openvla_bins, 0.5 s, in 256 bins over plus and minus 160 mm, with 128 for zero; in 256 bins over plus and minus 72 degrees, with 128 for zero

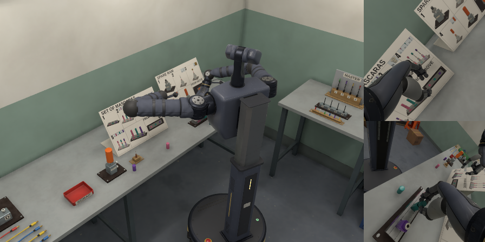R 149 -99 2504, 0 81 59, -48 51 -71, 9, tips 15 34 124, 24 58 125, 6 58 125, -10 41 58, -22 41 52. L -152 -44 2306, 0 81 59, 45 53 -72, 31, tips 15 -24 125, 24 -70 125, 7 -70 125, -10 -41 66, -22 -39 60. Base. Camera 1494, 0 -81 -59

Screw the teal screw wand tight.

127 129 128 128 190 174 0 128 128 128 128 128 128 128 128 128 128 130 126 128 129 127 128 128 128 128 128 128 82 128 128 128 128 128 128 128 128 128 128 128 128 128 128 128 128 128 128
